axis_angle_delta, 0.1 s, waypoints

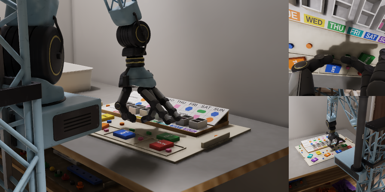R 469 5 840, -6 -12 -99, 11 -99 11, 19, tips 0 -23 158, 30 124 157, 0 20 160, -30 124 157. Camera -504 -773 1199, 77 60 -22, 61 -79 0

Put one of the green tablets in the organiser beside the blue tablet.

position: -1.4 1.4 -0.7; rotation: -0.38 0.27 0.88 1.7; gripper: 1.9; thumb: 0.0 0.0 0.0; index: 0.0 0.0 0.0; middle: 0.0 0.0 0.0; ring: 0.0 -0.1 0.1
